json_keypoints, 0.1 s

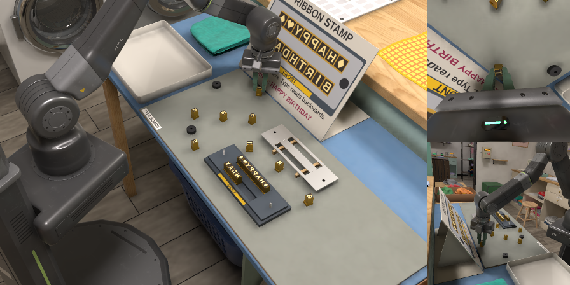R 616 -274 42, -1 0 -100, -42 91 0, 15. Base. Camera -471 -849 1072, 57 39 -72, 56 -83 -1
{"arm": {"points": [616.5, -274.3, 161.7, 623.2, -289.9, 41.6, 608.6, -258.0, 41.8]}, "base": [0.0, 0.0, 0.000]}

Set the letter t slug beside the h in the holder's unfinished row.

{"arm": {"points": [613.9, -275.2, 186.7, 617.8, -284.8, 66.7, 609.6, -266.4, 66.6]}, "base": [0.1, 0.2, 0.000]}
